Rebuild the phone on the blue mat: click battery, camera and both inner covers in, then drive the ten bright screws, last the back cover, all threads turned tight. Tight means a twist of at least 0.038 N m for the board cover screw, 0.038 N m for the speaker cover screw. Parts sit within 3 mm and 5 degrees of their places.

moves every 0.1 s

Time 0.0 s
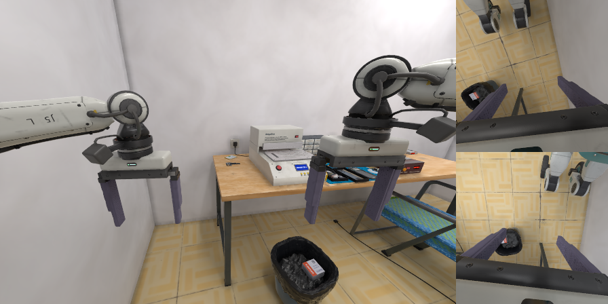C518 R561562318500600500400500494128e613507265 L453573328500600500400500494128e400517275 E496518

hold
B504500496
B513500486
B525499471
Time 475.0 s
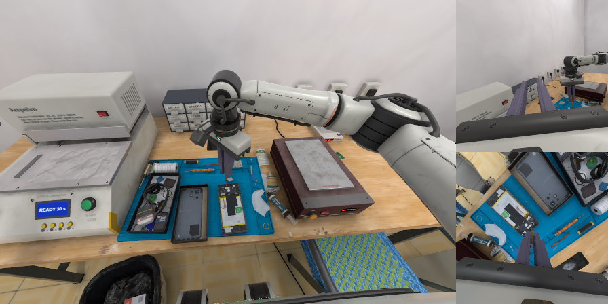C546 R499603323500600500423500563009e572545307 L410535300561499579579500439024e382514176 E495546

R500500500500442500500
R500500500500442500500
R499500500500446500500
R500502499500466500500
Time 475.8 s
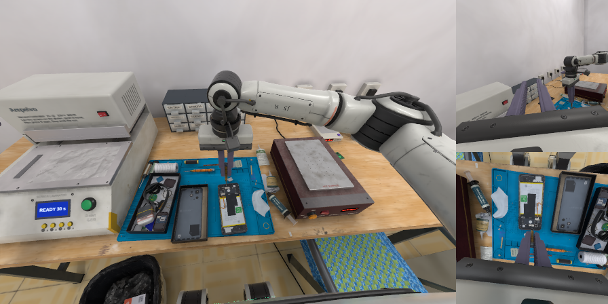C546 R499604323500600500400500508009e572544307 L410535300561499579579500439024e382514176 E495546

R501502500500559500500
R501502500500560500500
R500502500500560500500
R500502500500560500500
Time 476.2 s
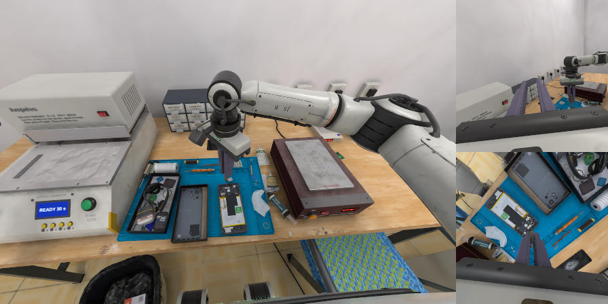C546 R499604323500600500443500582009e572545307 L410535300561499579579500439024e382514176 E495546

R500502499500560500500
R500502499500559500500
R500502499500559500500
R500502499500560500500
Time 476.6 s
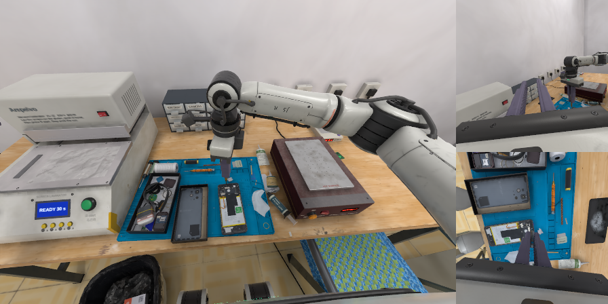C546 R499604322500600500528500596009e572546307 L410535300561499579579500439024e382514176 E495546

R500502499500560500500
R500502499500559500500
R500502500500559501500
R500502500500560500500
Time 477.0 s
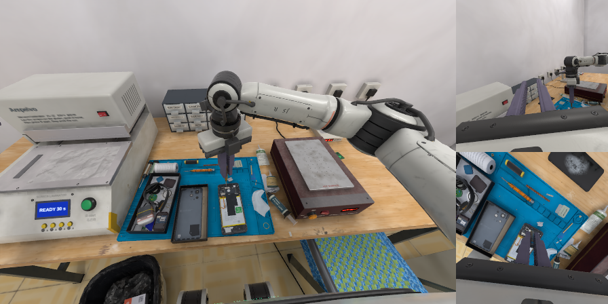C546 R499604322500600500592500539009e572547307 L410535300561499579579500439024e382514176 E495546

R499502500499560500500
R499502500500560500500
R499502499500560500500
R499502500500559500500
